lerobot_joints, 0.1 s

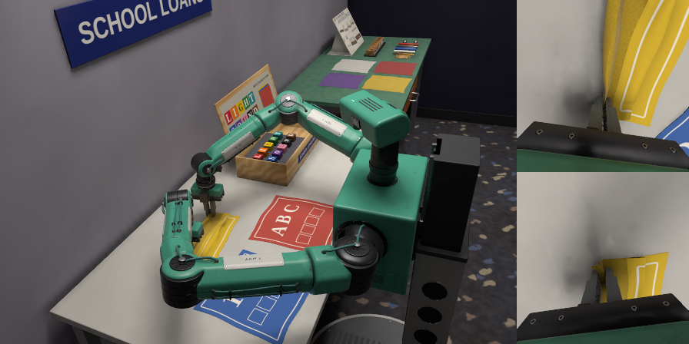R joints 111 14 -123 79 -62 69 -47, 667 -60 18, 0 0 -100, -98 -18 0, 11. L joints 97 35 -99 93 95 -85 -22, 626 160 18, 0 0 -100, -98 -18 0, 3. Torso joints 462. Base. Camera -70 1022 961, 37 -77 -52, -91 -40 -7
{"right_j1.pos": 111.3, "right_j2.pos": 13.9, "right_j3.pos": -123.2, "right_j4.pos": 78.5, "right_j5.pos": -62.5, "right_j6.pos": 68.8, "right_j7.pos": -46.8, "right_grip.pos": 10, "left_j1.pos": 96.9, "left_j2.pos": 34.6, "left_j3.pos": -98.7, "left_j4.pos": 93.2, "left_j5.pos": 95.1, "left_j6.pos": -85.0, "left_j7.pos": -21.9, "left_grip.pos": 3, "t1.pos": 461.6, "forward.pos": 0.0, "left.pos": 0.0, "turn_left.pos": 0.0}

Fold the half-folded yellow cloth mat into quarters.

{"right_j1.pos": 114.3, "right_j2.pos": 15.0, "right_j3.pos": -122.3, "right_j4.pos": 81.4, "right_j5.pos": -61.3, "right_j6.pos": 70.4, "right_j7.pos": -43.5, "right_grip.pos": 7, "left_j1.pos": 98.9, "left_j2.pos": 35.1, "left_j3.pos": -97.1, "left_j4.pos": 94.1, "left_j5.pos": 96.8, "left_j6.pos": -87.6, "left_j7.pos": -23.4, "left_grip.pos": 3, "t1.pos": 461.7, "forward.pos": 0.0, "left.pos": 0.2, "turn_left.pos": 0.0}
